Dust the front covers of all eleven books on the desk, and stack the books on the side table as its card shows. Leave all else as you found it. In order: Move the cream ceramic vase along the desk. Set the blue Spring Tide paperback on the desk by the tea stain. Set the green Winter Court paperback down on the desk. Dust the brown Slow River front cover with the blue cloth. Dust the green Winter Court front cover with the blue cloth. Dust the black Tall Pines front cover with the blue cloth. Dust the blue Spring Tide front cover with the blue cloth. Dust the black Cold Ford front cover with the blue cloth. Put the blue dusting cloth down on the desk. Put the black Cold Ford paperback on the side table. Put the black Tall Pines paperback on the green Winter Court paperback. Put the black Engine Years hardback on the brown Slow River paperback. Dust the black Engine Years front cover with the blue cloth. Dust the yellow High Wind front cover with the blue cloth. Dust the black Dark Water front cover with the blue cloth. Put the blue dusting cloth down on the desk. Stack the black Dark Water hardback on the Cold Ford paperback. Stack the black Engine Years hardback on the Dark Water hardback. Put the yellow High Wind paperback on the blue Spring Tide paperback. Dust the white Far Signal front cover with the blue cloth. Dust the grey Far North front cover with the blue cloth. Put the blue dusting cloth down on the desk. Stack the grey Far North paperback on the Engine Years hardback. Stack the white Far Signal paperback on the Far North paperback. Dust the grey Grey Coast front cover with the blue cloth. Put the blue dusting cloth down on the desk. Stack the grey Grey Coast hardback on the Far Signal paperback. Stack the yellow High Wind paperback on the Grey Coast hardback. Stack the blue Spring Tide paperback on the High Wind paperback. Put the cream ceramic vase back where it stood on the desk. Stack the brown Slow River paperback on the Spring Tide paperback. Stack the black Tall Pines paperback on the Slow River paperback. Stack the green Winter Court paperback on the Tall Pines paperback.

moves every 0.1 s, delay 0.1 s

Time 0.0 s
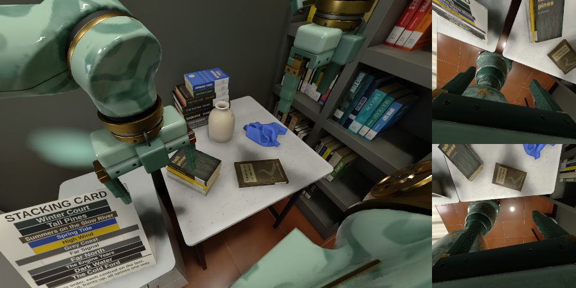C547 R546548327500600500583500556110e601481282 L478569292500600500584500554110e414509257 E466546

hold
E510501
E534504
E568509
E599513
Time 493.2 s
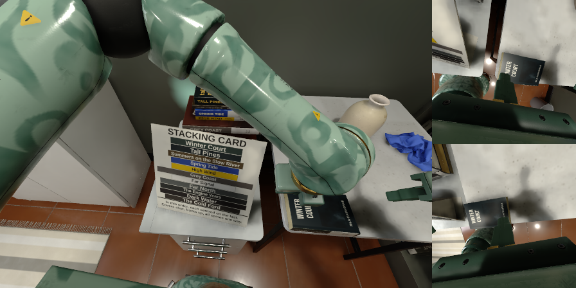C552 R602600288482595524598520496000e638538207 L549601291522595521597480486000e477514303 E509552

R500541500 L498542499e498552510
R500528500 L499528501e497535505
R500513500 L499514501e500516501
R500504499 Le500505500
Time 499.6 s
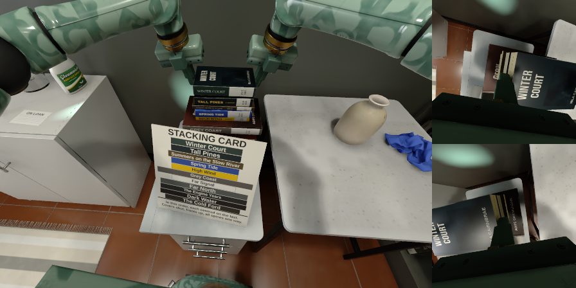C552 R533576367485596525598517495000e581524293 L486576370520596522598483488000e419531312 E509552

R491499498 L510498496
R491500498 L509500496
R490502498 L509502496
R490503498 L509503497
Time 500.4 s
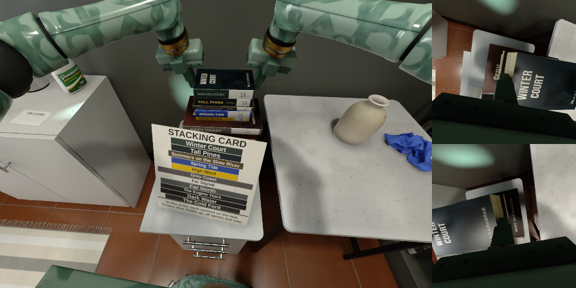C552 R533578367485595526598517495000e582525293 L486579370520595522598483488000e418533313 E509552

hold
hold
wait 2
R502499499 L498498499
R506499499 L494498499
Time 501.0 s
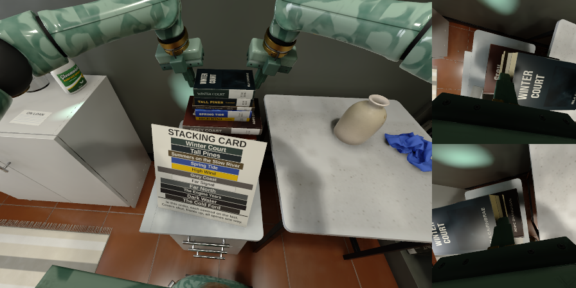C552 R533577367485596525599517495000e582525293 L486578370519596522598483488000e418532312 E509552

R510499499 L490498499
R511499498 L489499500
R508499498 L492499500
hold
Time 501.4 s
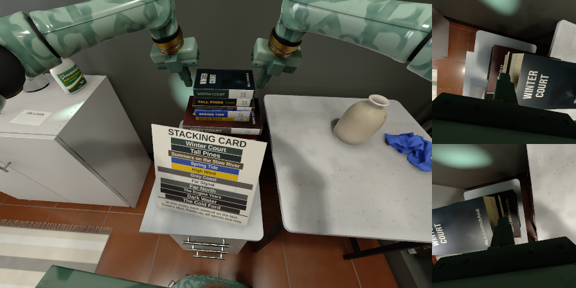C552 R536577367485595525598517495000e584525292 L483578370520596522598483488000e416532312 E509552

hold
R500499500
hold
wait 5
R501491499 L500491499
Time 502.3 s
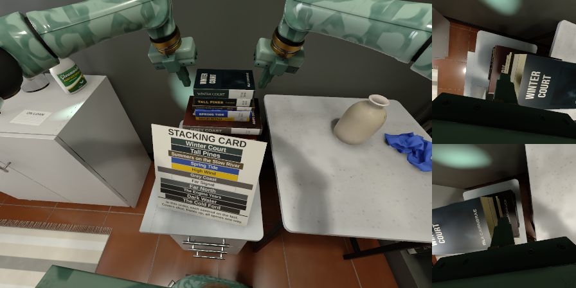C552 R537577367485596525598517495000e585525292 L482578370520596522598483488000e415532311 E509552

R501482499 L499481499
R502471496 L498471496
R501467490500500500512 L497467490500500500512
R502473476 L495473476
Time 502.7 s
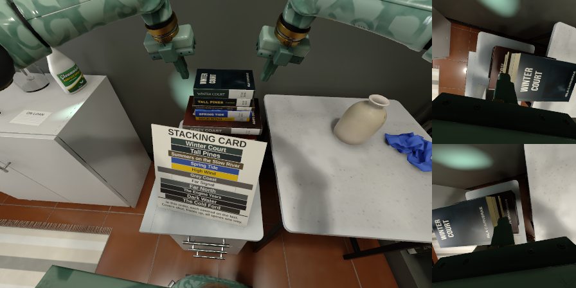C552 R538567365484595525598517495002e586520290 L481568368520596522598483488013e414527310 E509552

R503482461499500500522 L493482462500500500512
R504488450 L491487452
R504489446499500500511e534481476 L490488447499500500511
R504490445 L489489446
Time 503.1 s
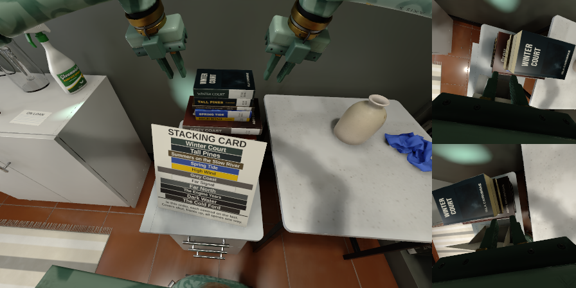C552 R539561349485595526598517495035e595515285 L478562353520595523598483488035e406523306 E509552

R503490448499500500505 L490490449499500500505
R503494459 L493493461
R502496474 L495496474
R501498487 L498498487
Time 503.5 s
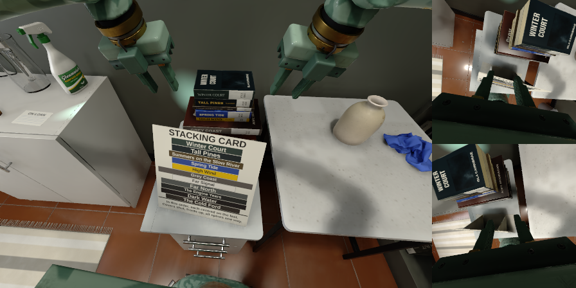C552 R540559331485595526598517495040e606509276 L474559336520595523598483488041e396520300 E509552

hold
L500500499
hold
hold
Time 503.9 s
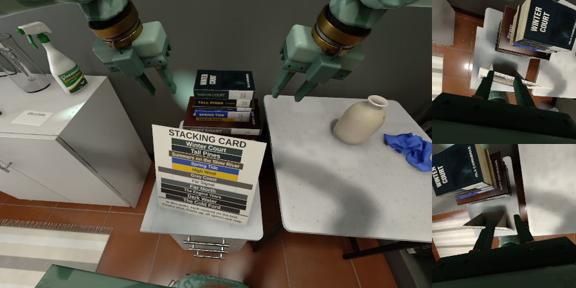C552 R540558329485596525598517495040e608509274 L473559333519596522598483488041e394519298 E509552

hold
hold
hold
hold
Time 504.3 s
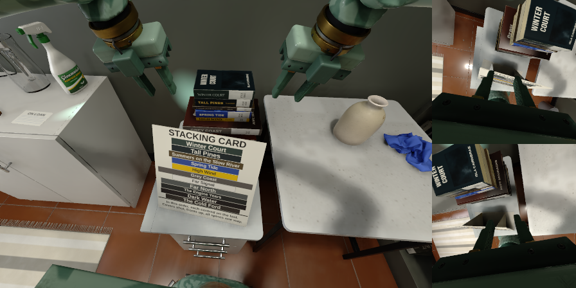C552 R540558329485596525598517495040e607509274 L473559333519596522598483488041e394519298 E509552

hold
hold
hold
hold
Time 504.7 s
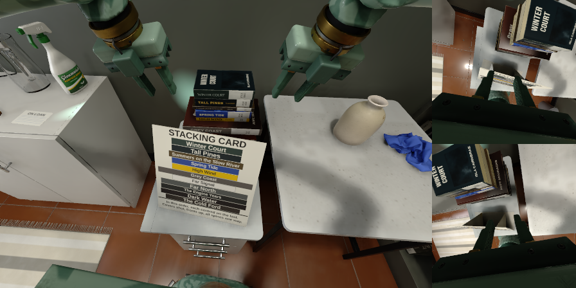C552 R540558329485596525598517495040e607509274 L473559333519596522598483488041e395519298 E509552

done
